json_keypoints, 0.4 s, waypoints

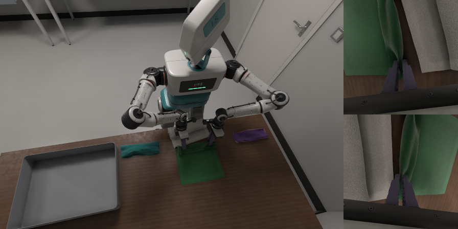R 363 -86 831, 38 11 -92, 92 1 39, 8. L 364 94 829, 25 -10 -96, -97 -1 -25, 11. Base. Camera 718 -305 1888, -49 15 -86, 19 98 6
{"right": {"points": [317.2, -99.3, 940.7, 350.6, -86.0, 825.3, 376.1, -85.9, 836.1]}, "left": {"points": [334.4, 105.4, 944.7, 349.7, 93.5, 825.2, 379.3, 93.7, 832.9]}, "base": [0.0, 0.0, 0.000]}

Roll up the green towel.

{"right": {"points": [335.2, -99.1, 959.3, 348.8, -87.0, 840.0, 373.8, -86.7, 845.7]}, "left": {"points": [348.1, 105.7, 961.0, 349.2, 93.5, 841.0, 374.5, 93.7, 843.9]}, "base": [-0.1, 0.0, 0.000]}
